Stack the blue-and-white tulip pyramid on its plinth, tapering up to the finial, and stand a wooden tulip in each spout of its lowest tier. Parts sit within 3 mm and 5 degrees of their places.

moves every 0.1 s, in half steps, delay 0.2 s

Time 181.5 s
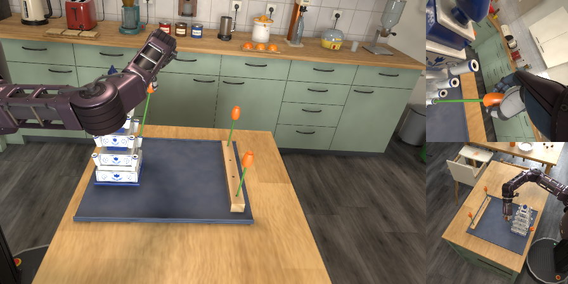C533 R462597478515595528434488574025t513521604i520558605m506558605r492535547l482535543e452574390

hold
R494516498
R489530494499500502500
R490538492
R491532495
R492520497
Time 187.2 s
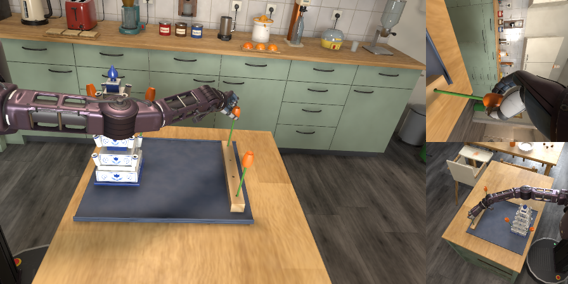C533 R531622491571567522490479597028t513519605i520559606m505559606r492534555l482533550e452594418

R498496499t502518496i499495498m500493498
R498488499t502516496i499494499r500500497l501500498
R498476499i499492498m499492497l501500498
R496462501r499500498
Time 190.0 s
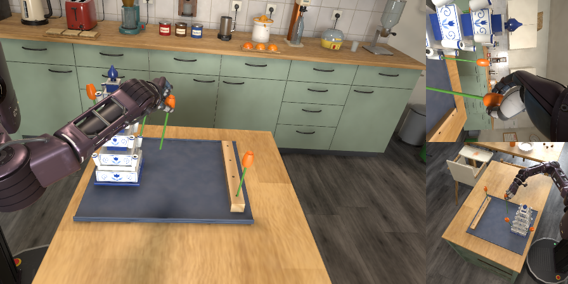C533 R478593439554566552460465585025t513520604i520558605m505558605r492536547l482535543e429585348

R459496472501490503500
R480504491
R495506502
R499504504
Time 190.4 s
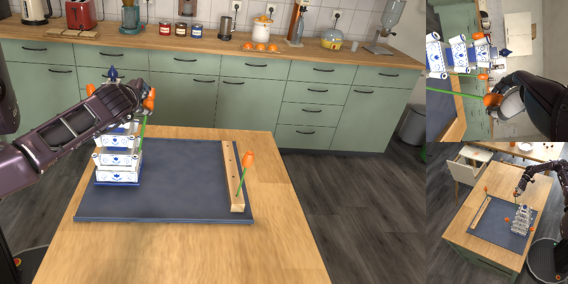C533 R467591430549566557455463581025t513520604i520558605m505558605r492536547l482535543e417583339

hold
hold
hold
hold
hold
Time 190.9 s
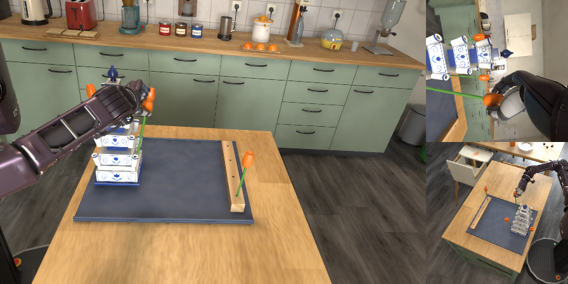C533 R467592430548566558455463581025t513520604i520558605m505558605r492536547l482535543e416583338

hold
R501500504
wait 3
R493508502502500501500
R487514502503500503500
R486516503
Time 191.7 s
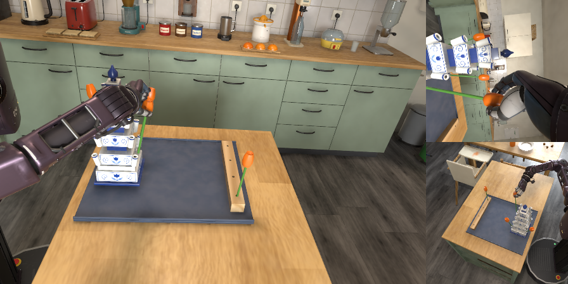C533 R467592431548566558455463581025t513520604i520558605m505558605r492536547l482535543e416583339

R492514505
R496512505
R499510504
R497508503
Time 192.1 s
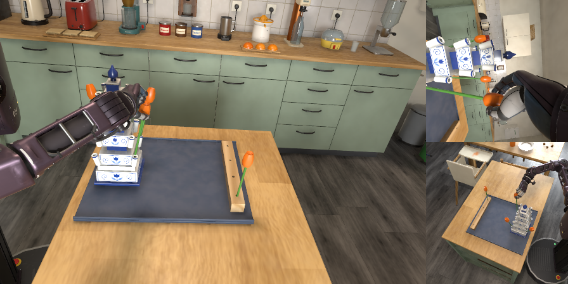C533 R465595431548566558455461580025t513520604i520558605m505558605r492536547l482535543e415583338

R496508505
R496506505
R499504504
R499502502
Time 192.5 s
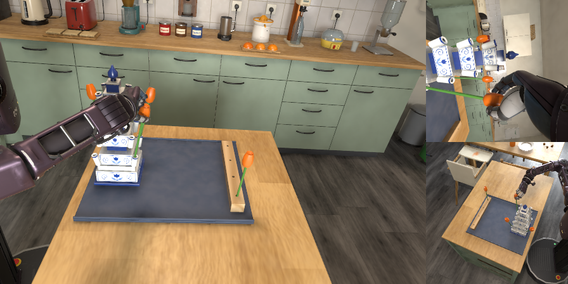C533 R465597431547566559455461580025t513520604i520558605m505558605r492536547l482535543e415583338

hold
hold
hold
R494514504
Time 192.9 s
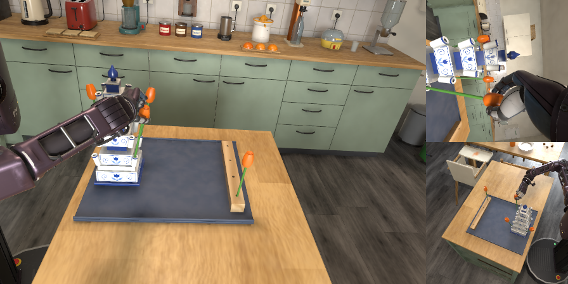C533 R465598431547566559455461580025t513520604i520558605m505558605r492536547l482535543e415584337

R490530505501502498500
R490536505
R492532505500500500500
R495522507
hold
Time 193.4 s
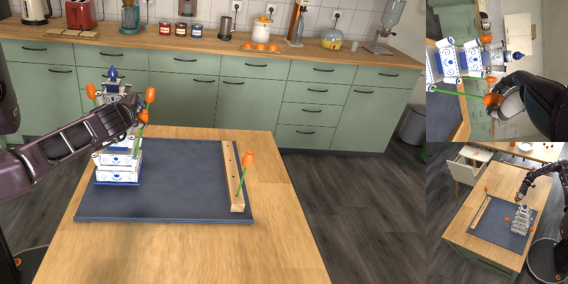C533 R463602432548565558455461581025t513520604i520558605m505558605r492536547l482535543e413584337

R499504504
hold
hold
hold
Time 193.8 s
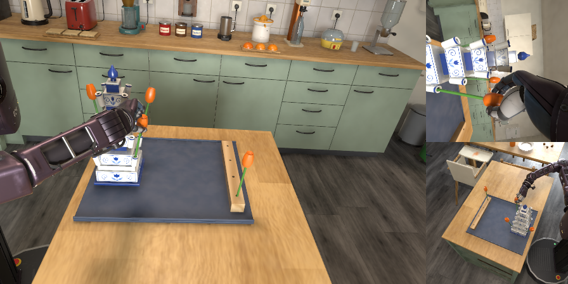C533 R463605432548565559455461580025t513520604i520558605m505558605r492536547l482535543e414584337

R497498501t500507498i499496499m500496498
Rt499500500i500499500m500499500
Rt500498500i500502500m500502500
R499498502t500497500i500505500m500505500
Rt500494500i500507500m500508500r500500501l500500501
Rt500495500m500506500r500499504l501498502
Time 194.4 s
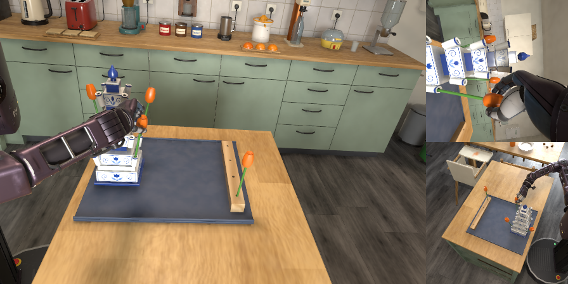C533 R463605432548565559455461580029t512518604i520559605m505559605r492536547l482535543e413584337

Rt500497500r500499503l500499503
Rr500498503l501498503
R494494498r500499504l500499504
R487486489
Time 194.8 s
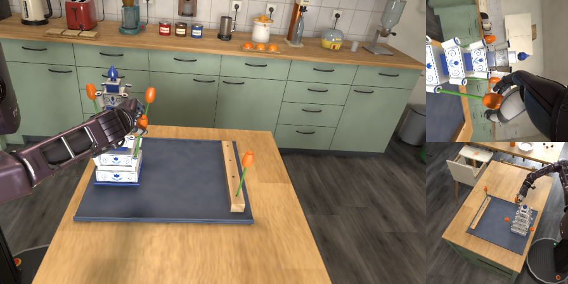C533 R463605432548565559455461580040t512513604i520565605m505566605r492534551l482534545e413584337

R481478482r500501503l500500503
R480474480r500500502
R490470480500502500500t500497500i500503500m500503500
R508464477498506499500
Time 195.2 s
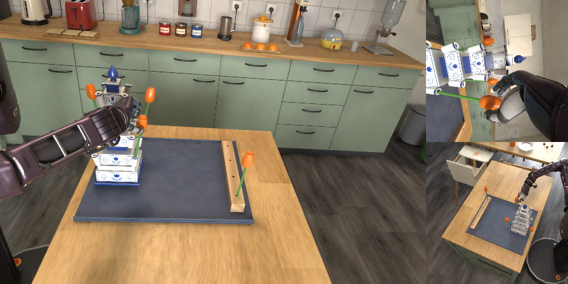C533 R460602429548565559455461580040t512513604i520565605m505566605r492534555l482533549e411583335

R534464483496508499500
R564468489494512498500
R585484495492514497500
R594502498492516497500
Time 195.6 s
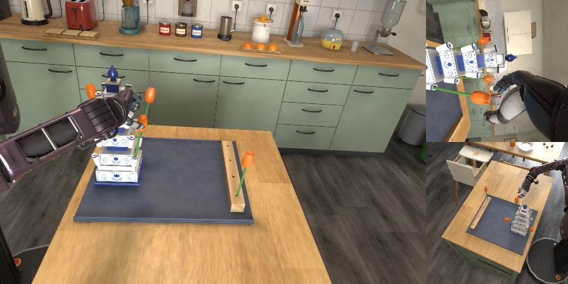C533 R464596425551566556458462583046t512510604i520568605m505569605r492533555l482533550e408581334

R597518497493518495500
R599530497491520495500
R599536496491520495500
R601538496491518495500e549510535
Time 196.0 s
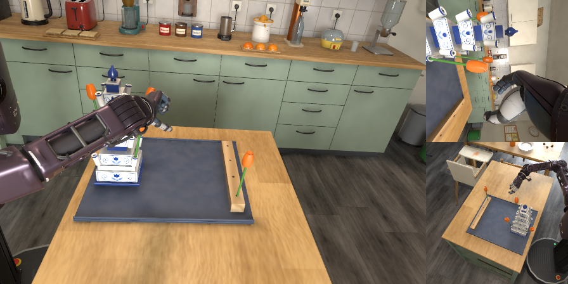C533 R483597424557567547467467588046t512510604i520568605m505569605r492533556l482533550e418584339

R601540496491518495500e550506539
R601538496491520495500
R601540496491520495500
R599538496491518495500
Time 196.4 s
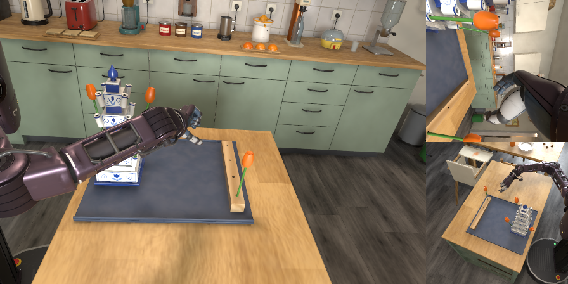C533 R503604422564568536477473593046t512510604i520568605m505569605r492533556l482533550e428587347

R592538497491516495500
R580540501493514495500
R558534504
R530520505
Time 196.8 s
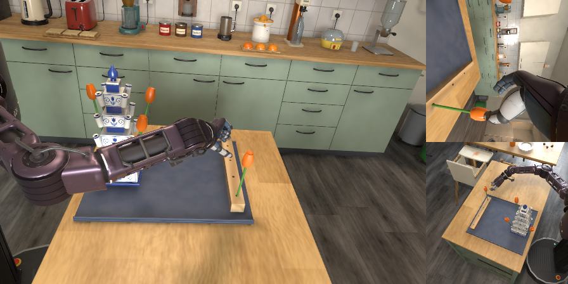C533 R523612421569568525487478597046t512510604i520568605m505569605r492533556l482533550e437590357

hold
R497500501498502499500
R496498501
hold
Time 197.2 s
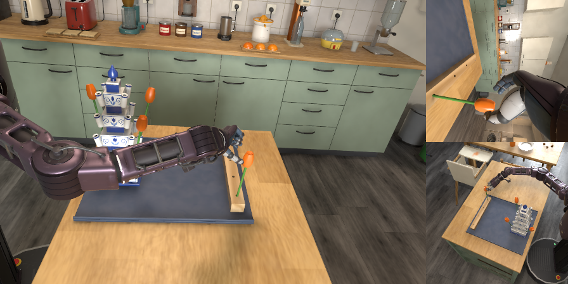C533 R529615422570568522489479597046t512510604i520568605m505569605r492533556l482533550e442592364

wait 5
R496498501
hold
hold
hold
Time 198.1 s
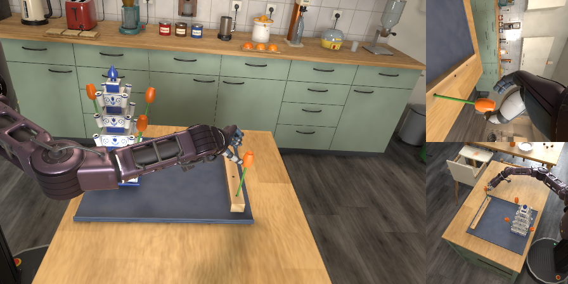C533 R529615422570568522490480597046t512510604i520568605m505569605r492533556l482533550e441592364

R515514505
R530530511t500506500i500495500m500495500
R535536515
R529530513i500495500m500495500
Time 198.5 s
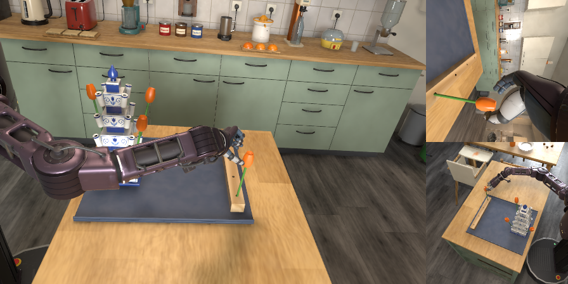C533 R530617422570568522490480597046t512510604i520568605m505569605r492533556l482533550e442593364

R514516507t500503500i500499500m500499500
Rt501508499i500496499m500497499r500501498l500500499
Rt500502500i500498500m500499500r500501500l501500500
Rt500506499i500496500m500496500r500500499l500500499
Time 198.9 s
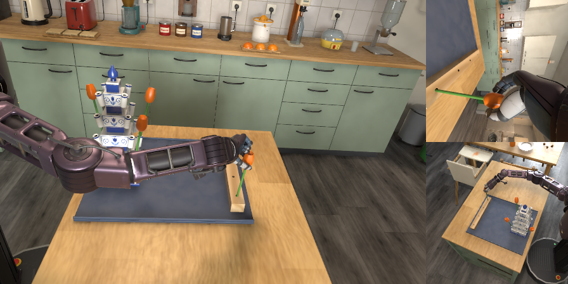C533 R536622424570568522490480597035t512516604i520563605m505564605r492533555l482533550e446596373

Rt500503501i500496501m500496501r500500501l500500501
Rt500503500i500496500m500496500
Rt500501500i500499500m500499500
Rt501508498i500498499m500498499r500500499l500500499
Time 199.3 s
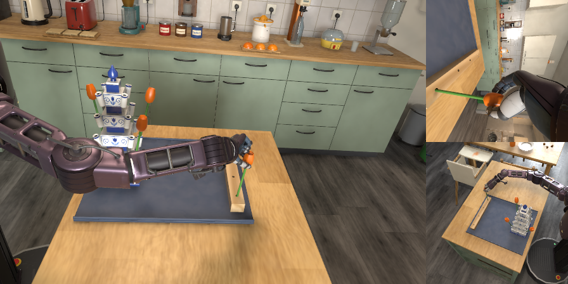C533 R536622424570568522490480597028t513520605i520560606m505561606r492534555l482533550e446596373

Rt501514496i499495498m500495498r500500497l501500498
R499496502t501514496i499494498m500494498
R497488501t501515496i499492498m500492497l501501498
R497476501r500500498l501500498e499482496
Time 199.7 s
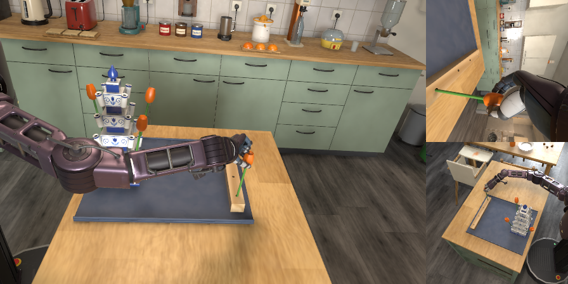C533 R536622424570568521490480597026t513521604i520559605m505560605r492534554l482533549e446596372

R498460499t501514497m500492498r500500498
R498450499r500500498l500500498
R498446499
R498450499t502515496i499493499r500500498l500500498
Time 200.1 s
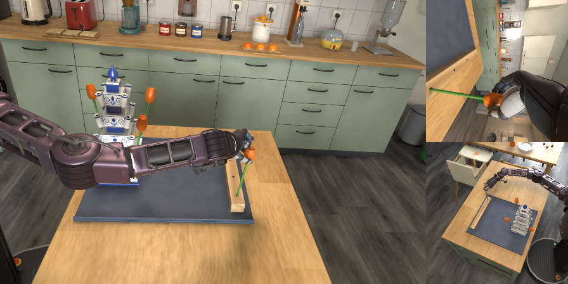C533 R536617424570568522490480597025t512521604i520559605m505560605r492534551l483533547e446593372

R498464499
R499480502
Rr500501498l500501499
R497496501
